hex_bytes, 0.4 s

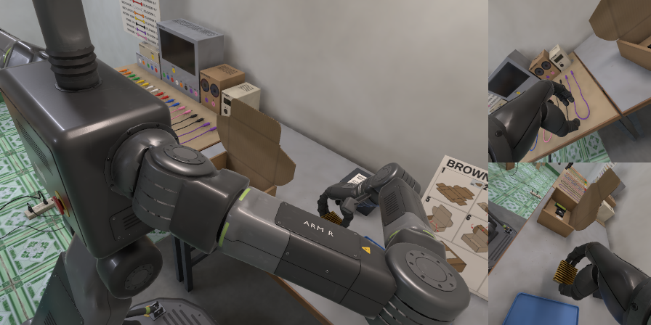R 263 618 573, 0 100 0, -52 0 85, 43, tips 15 17 125, 24 74 125, 7 74 125, -10 42 56, -22 42 51. L -317 628 971, 12 98 12, -71 17 -68, 36, tips 16 -21 124, 23 -72 125, 6 -73 126, -10 -40 66, -21 -39 60. Base. Camera 1555, 3 61 79, 100 -6 0

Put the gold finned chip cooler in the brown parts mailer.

B0AB737D28027F8747B4E800800800800800800800800800800800800800800800800800800800800800A03800800800800800800800800800800800800800800800800800800
